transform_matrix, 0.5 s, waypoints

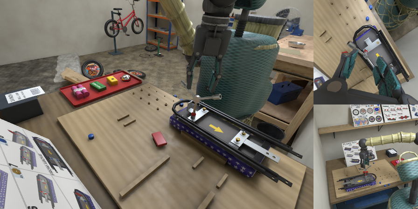R 594 183 207, 1 -1 -100, -66 75 -1, 53. Camera 978 428 415, -55 -62 -56, -77 64 5
matrix: -0.753 -0.658 0.009 0.594 -0.658 0.753 -0.009 0.183 -0.001 -0.013 -1.000 0.207; gripper: 0.053

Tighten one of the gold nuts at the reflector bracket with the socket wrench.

matrix: 0.242 -0.970 -0.002 0.594 -0.970 -0.242 -0.011 0.183 0.011 0.004 -1.000 0.207
